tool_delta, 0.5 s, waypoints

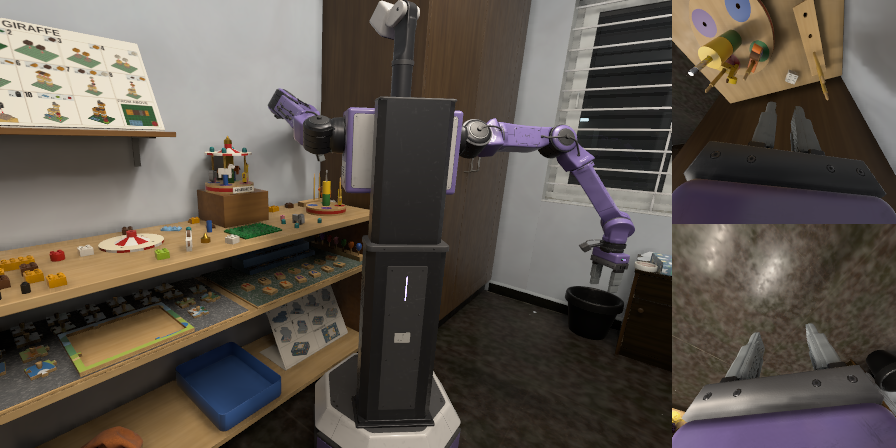R 925 468 1101, 0 100 0, -13 0 99, 60. L -70 106 1703, 29 95 10, -32 0 95, 24. Base. Camera 1120, 1 24 97, 100 -3 0

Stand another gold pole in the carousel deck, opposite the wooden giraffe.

R500500500 L527560533471477436500 B500500500
